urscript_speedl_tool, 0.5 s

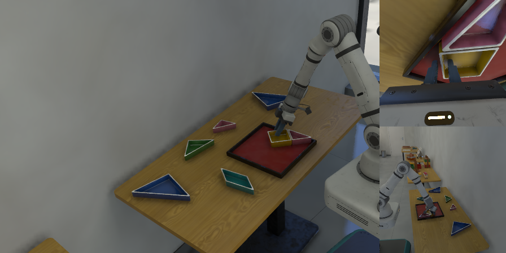R 254 1093 1561, -42 91 -2, 3 -1 -100, 21. Base. Camera 1127, -8 54 84, 99 14 0

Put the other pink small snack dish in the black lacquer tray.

speedl(in_tool([-0.041, -0.006, -0.053, 0.07, -0.07, -0.05]), a=5)
rq_move(207)
set_base([0.000, 0.000, 0.000])
